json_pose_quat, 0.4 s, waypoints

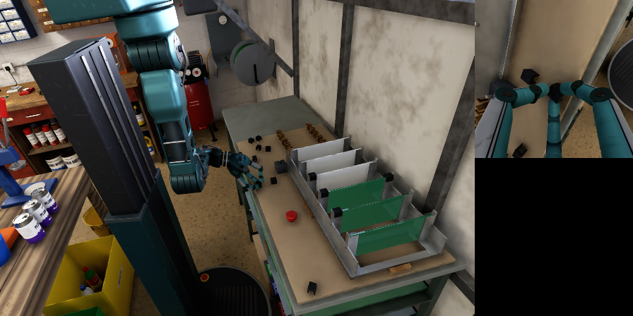R 267 204 38, 58 0 -82, -82 -1 -58, 20, tips 0 -17 151, 17 10 151, -16 9 152. Base. Camera 307 -666 766, -10 82 -57, 99 3 -14
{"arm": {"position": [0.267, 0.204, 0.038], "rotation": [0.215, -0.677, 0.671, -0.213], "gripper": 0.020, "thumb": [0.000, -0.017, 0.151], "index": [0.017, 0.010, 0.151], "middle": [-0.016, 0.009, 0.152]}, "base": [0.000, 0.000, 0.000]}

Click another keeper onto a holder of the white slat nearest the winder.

{"arm": {"gripper": 0.000, "thumb": [0.000, -0.009, 0.148], "index": [0.004, 0.002, 0.146], "middle": [-0.003, 0.002, 0.145]}}
